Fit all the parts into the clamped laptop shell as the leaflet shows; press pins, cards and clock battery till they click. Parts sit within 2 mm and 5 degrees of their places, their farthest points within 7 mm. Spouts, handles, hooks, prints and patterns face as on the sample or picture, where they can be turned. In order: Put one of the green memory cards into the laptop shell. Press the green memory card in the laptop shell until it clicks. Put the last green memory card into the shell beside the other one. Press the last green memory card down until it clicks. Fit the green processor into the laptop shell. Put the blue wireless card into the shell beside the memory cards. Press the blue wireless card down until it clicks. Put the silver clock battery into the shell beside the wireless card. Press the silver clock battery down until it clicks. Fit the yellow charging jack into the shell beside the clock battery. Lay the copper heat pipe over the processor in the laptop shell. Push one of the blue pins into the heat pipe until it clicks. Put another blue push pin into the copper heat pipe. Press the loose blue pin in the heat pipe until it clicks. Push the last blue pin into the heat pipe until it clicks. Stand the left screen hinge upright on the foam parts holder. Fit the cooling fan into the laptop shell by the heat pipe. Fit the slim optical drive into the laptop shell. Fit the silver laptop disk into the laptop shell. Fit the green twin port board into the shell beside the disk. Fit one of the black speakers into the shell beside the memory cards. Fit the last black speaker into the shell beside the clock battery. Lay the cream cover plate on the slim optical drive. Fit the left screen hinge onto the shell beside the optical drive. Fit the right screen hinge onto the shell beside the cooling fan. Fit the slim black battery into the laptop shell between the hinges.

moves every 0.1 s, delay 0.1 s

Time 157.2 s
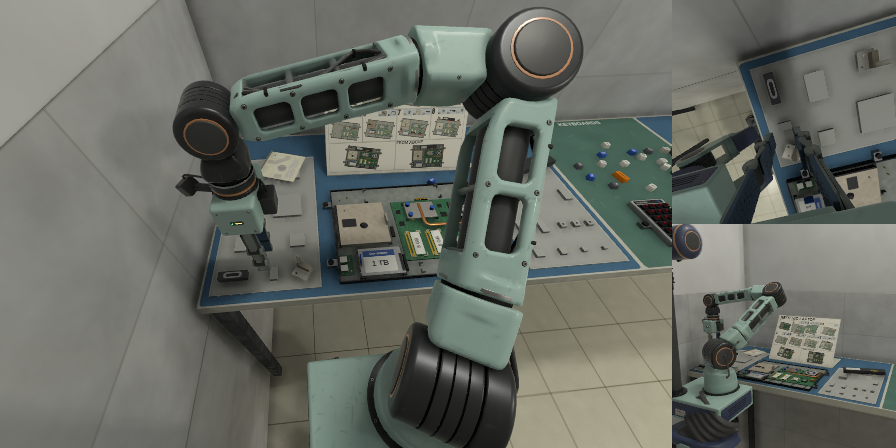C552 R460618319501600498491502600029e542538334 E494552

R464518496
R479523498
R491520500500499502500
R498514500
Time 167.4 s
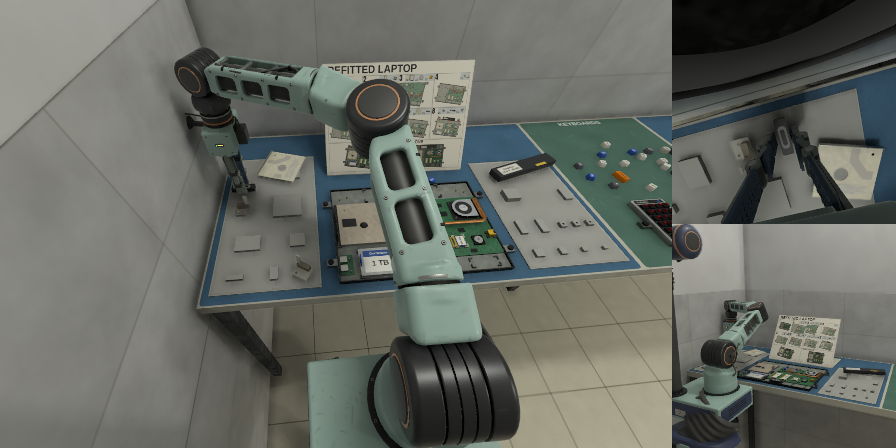C552 R438633384500600499491501600026e517563346 E494552

hold
hold
hold
hold
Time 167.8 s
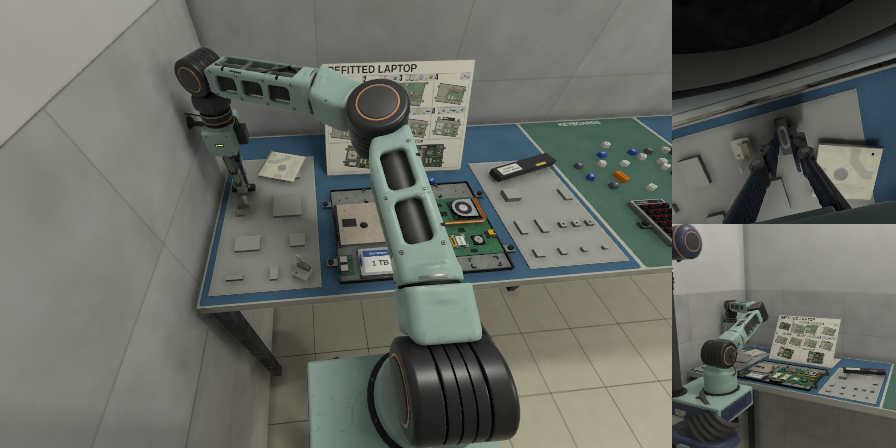C552 R438633384500600499491501600018e517563346 E494552

hold
R500499500
R502492499
R507485497
R522484491e525488499
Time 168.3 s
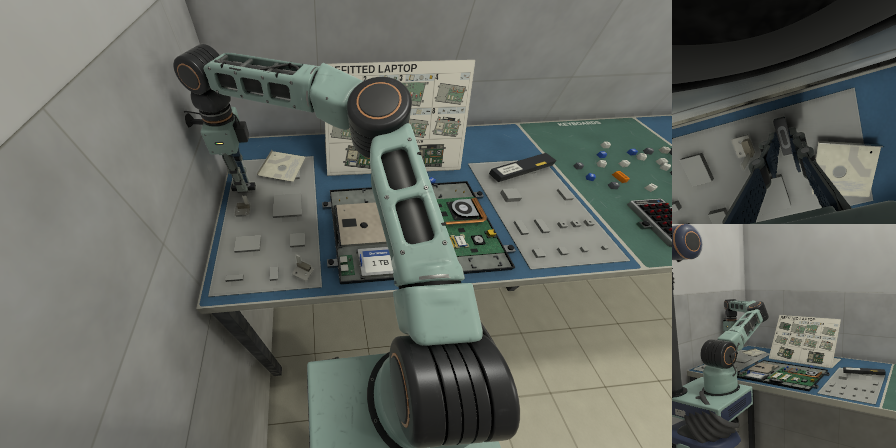C552 R439629383500600499491501600018e518561346 E494552

R538488486e543487499
R548492483e552486496
R550497481e553488493
R551500480499500499500e552489490
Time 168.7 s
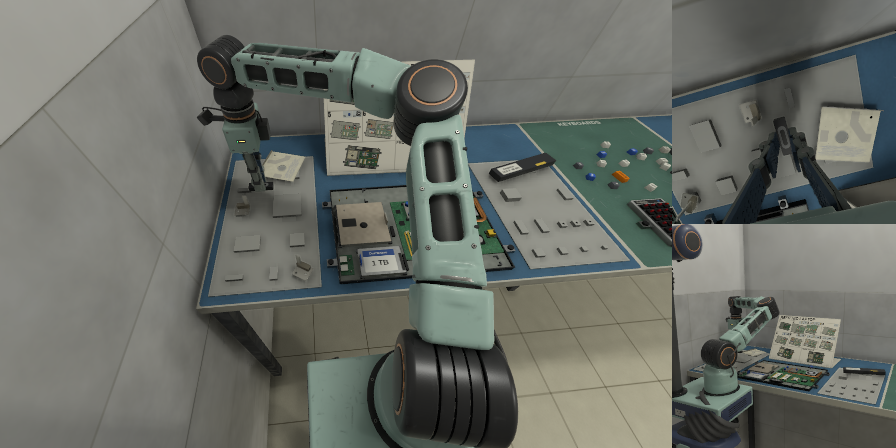C552 R457626376499600500491500600018e540555344 E494552

R551500480e550491487
R550500481e549492483
R551500481e548494480
R551500480e547495477
